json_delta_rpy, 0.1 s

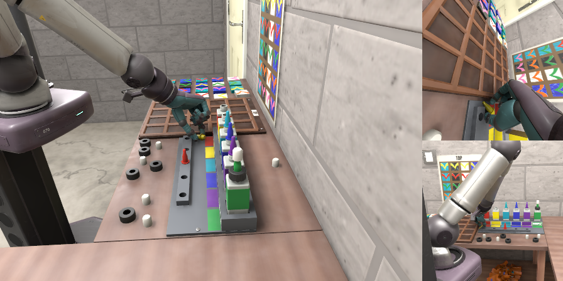R 510 136 18, 44 -8 -89, 17 99 0, 10, tips 15 29 125, 15 65 126, 7 43 74, -10 40 66, -21 39 59. Base. Camera 797 -510 370, -32 82 -47, 94 34 -4

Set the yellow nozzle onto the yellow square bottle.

{"arm": {"rotation": {"roll": 0.1, "pitch": -0.2, "yaw": 0.0}}}
